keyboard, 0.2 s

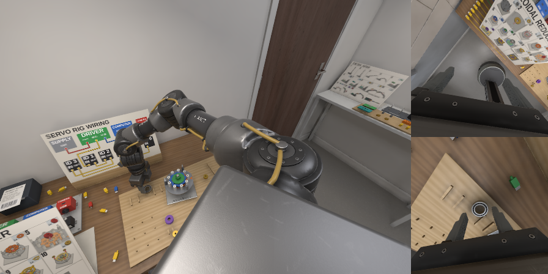R -289 701 433, 0 100 0, 7 0 100, 55. L -588 312 -159, 0 100 0, 50 0 87, 110. Base. Head -60 42. Camera 756, 0 67 74, 100 0 0

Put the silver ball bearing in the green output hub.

R> f14 w1
